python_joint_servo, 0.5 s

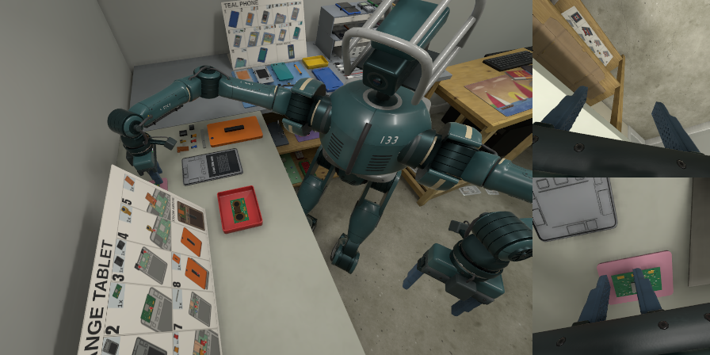R joints 120 68 -113 75 -81 98 -135, 463 -505 922, -1 1 -100, 65 76 0, 32. L joints 130 66 -110 124 -80 88 -125, 398 270 953, 25 1 -97, 0 100 1, 86. Torso joints 254. Base. Camera 679 37 1516, -52 -33 -79, -53 85 -1
right.servo_j([2.091, 1.194, -1.971, 1.302, -1.407, 1.714, -2.350])
right.gripper.move(0.032)
left.servo_j([2.270, 1.153, -1.912, 2.156, -1.389, 1.540, -2.178])
left.gripper.move(0.086)
torso.move(0.254)
base.move(0.000, 0.000, 0.000)

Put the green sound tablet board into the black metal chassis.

right.servo_j([2.002, 1.056, -2.019, 1.060, -1.352, 1.616, -2.436])
